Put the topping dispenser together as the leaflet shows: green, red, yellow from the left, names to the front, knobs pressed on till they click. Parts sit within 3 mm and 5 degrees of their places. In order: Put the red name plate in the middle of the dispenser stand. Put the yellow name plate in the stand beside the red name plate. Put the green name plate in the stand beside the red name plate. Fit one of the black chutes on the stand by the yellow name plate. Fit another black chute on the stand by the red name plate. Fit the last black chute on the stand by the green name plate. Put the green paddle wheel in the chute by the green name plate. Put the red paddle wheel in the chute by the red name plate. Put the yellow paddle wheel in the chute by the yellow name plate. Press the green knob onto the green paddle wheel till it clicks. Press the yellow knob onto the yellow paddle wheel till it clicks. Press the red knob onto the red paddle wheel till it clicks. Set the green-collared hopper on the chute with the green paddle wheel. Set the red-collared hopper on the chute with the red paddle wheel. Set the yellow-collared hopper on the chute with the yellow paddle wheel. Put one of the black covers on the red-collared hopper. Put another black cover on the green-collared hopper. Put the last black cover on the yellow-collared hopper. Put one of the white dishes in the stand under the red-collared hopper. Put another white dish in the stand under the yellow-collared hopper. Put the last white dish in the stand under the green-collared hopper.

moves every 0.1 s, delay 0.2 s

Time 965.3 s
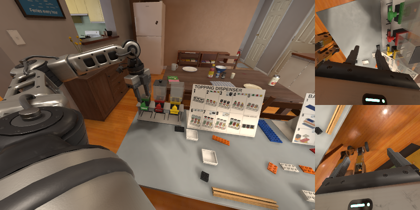C538 R586583224500600500570500429110e605529154 L484574357514599499561492578048e412532326 E545538

L501516476501518504500
L501516477502518504500
L501516477502517504500
L501516477502517504500
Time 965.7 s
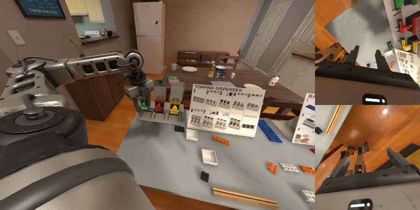C538 R586583224500600500570500429110e605529154 L484581346507600499581495558048e411532325 E545538

L501515479502516504500
L501513483501514503500
L501509488501510502500
L500505493500506501500
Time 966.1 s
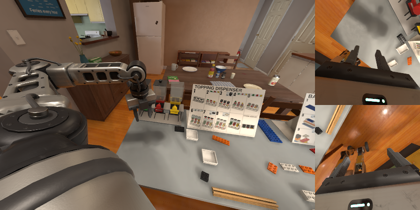C538 R586583224500600500570500429110e605529154 L484588337501600502593498537048e412533326 E545538

L500502497
L500501499
hold
hold
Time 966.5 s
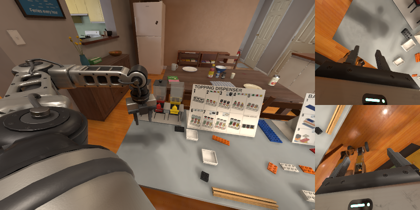C538 R586583224500600500570500429110e605529154 L484590334500600502596499529048e412533326 E545538

hold
B500500495
B500500485
B500500474
B500500465
R500500499 B500500456
